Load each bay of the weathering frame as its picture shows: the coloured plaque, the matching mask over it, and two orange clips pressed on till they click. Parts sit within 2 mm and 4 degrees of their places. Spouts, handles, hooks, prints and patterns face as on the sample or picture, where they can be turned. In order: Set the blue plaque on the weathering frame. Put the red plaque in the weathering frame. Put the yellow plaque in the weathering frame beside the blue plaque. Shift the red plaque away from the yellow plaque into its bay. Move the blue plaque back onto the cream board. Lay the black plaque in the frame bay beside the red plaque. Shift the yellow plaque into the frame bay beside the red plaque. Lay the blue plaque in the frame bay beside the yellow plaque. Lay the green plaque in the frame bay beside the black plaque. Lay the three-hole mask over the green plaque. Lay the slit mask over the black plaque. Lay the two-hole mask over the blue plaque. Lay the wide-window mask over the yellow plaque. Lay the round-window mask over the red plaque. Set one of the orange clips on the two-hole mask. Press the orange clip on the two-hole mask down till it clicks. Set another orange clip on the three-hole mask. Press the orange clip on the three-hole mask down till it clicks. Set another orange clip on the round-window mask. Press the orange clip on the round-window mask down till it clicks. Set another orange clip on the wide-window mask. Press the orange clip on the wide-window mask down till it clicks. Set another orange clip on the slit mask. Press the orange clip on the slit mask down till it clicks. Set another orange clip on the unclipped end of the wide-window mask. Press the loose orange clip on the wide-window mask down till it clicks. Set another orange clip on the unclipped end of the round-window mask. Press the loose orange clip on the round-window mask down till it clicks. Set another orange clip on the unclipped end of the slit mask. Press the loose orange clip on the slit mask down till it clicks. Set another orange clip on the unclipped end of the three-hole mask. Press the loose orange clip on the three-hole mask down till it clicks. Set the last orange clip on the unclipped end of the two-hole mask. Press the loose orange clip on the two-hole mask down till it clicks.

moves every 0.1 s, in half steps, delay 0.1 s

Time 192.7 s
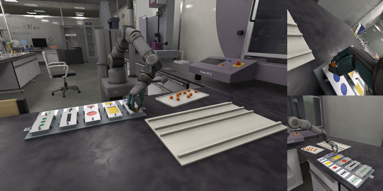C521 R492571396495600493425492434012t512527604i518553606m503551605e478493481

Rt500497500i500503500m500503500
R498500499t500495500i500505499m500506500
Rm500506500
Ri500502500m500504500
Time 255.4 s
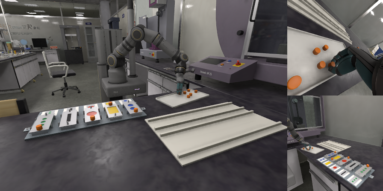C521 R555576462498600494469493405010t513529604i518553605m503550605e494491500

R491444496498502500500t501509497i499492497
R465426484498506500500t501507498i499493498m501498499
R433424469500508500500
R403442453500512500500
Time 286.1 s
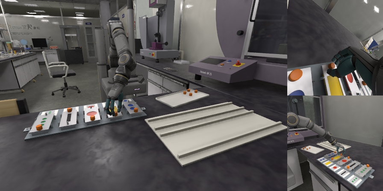C521 R472570388497600494452493412026t513520604i518559605m503559605e462487480

R547450540500494500500
R575458564500492500500
R596474584500490500500
R606486592500488500500
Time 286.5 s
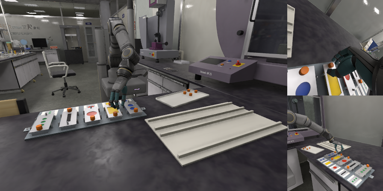C521 R478564393497600494455493411027t513520604i518559605m503559605e462483485

R609494595500488500500
R610498597500488500500
R610498597502488500500
R612500597502486500500
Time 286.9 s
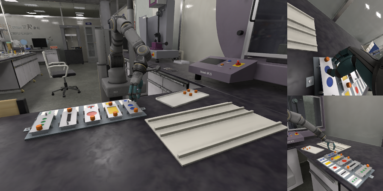C521 R495562407497600493460492409027t513520604i518559605m503559605e466479493

R612500597502486500500e530494532
R612500597500486500500
R612498597500488500500
R612498597500488500500
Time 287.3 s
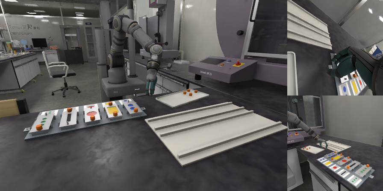C521 R512562423497600493467493406027t513520604i518559605m503559605e470478498

R609500595502488500500
R611500595502488500500
R609500595502488500500
R612500597500486500500
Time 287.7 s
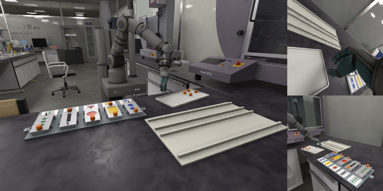C521 R530562438498600493473493404027t513520604i518559605m503559605e475479500

R610500597500486500500
R609502595500486500500
R604510592500488500500
R596518584501490498500
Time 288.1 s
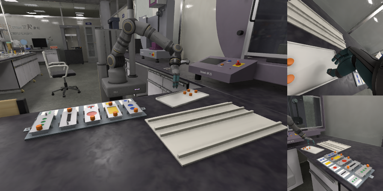C521 R548562453498600493480493402027t513520604i518559605m503559605e483482501

R573530565500492498500
R550538544
R526536523
R511528510
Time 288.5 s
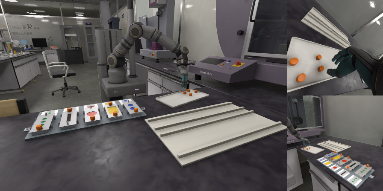C521 R561566465499600493485493401027t513520604i518559605m503559605e492488502

R502516501
hold
hold
R498500499
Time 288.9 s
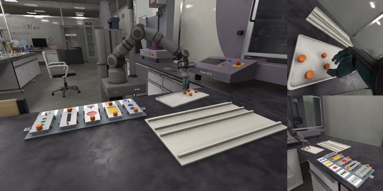C521 R562570466499600493485492401027t513520604i518559605m503559605e494490502

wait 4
R498498499
hold
hold
R501514494502500500500
R502528491
R502534491
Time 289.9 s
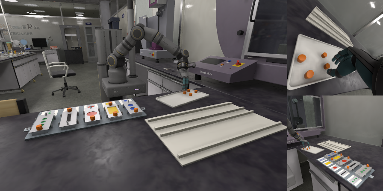C521 R562570466499600493485493401027t513520604i518559605m503559605e494490502

R501532494
hold
hold
R500504498
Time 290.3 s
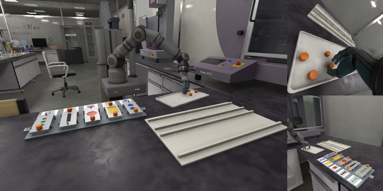C521 R563576465499600493485493401027t513520604i518559605m503559605e496492501

hold
hold
hold
Rt500503500i500497500m500497500
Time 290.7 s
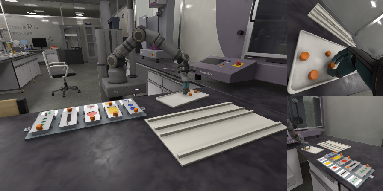C521 R563576465499600493485493401027t513520604i518559605m503559605e496493501

Rt500505500i500495500m500495500
Rt500505500i500495500
Rt500505500i500495500m500495500
Rt500504500i500495500m500495500
Rt500504500i500495500
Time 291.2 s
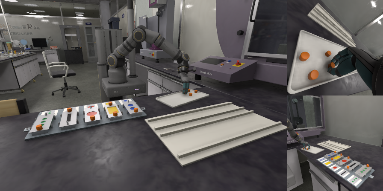C521 R563576465499600493485493401017t513524604i518554605m503554605e496493501

Rt500501500i500498500m501500500
Rt500505498i499496498m501500499
Rt501511496i499493497m500498498
Rt501513495i499491496m500497498
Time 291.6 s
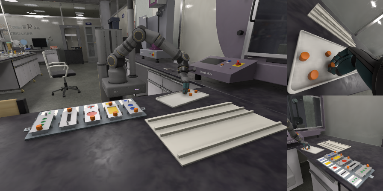C521 R563576465499600493485493401013t513526605i518552606m504551605e496493501

R498494499t502512496m500497499
R495468497t502509498i500492498
R488440495t502507498i500493498m500498500
R458424481500504500500m500499500
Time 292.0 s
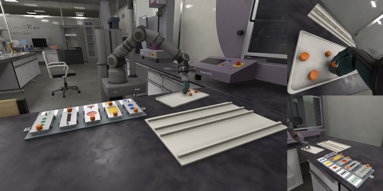C521 R563575465499600493485493401010t512528604i518551605m503550604e495492501

R426424464500508502500
R393444449500510502500
R375466439500512500500t501509497m500498499
R365484436500512500500t501510497i499492497
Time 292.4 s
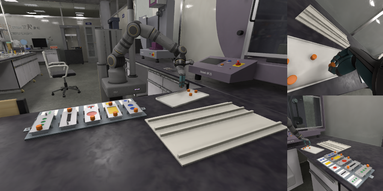C521 R554564460499600493483493402011t513527604i518551605m503550605e487484502

R361492435500512500500t502512497i499491497m500497499
R359496433500512502500
R359498433500512502500
R359500433500512502500
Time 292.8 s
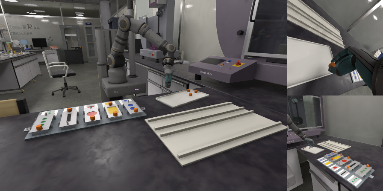C521 R533562450499600493477493403010t513528604i518551605m503549604e474477504

R359500433500512500500
R359498433500512500500
R359498435500512500500
R361498435500510500500
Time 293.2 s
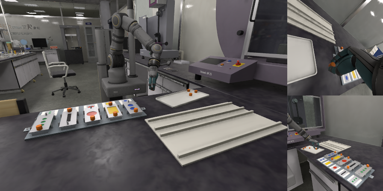C521 R511562440498600493470493405010t513528604i518551605m503549604e465473508

R361500435500510500500
R361500433500510500500
R359500433500512500500
R359498433500512502500
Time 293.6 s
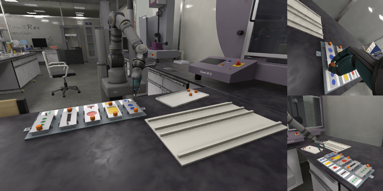C521 R489562429498600494465494407010t513528604i518551605m503549604e459472510

R359498433500512502500t501509497i500492497m500499499
R361498433498512500500t501508498i500493498
R361500435498512500500t501507498
R363502436498512500500
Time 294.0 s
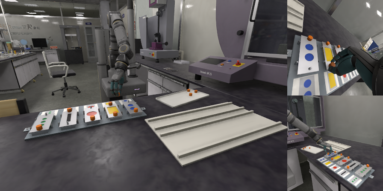C521 R467562419497600494459494409010t513528604i518551605m503550604e456472508

R368506439500510500500
R391510448500508500500
R418516460498506500500
R451520477e501512471
